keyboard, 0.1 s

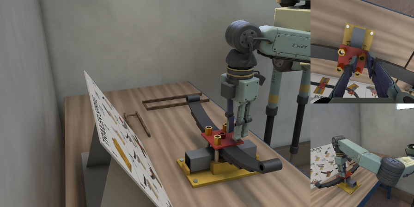R 203 377 706, 0 100 -1, 51 0 -86, 27. Base. Camera 515, -1 39 92, 100 3 0

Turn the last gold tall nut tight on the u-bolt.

> d1 s1 q12
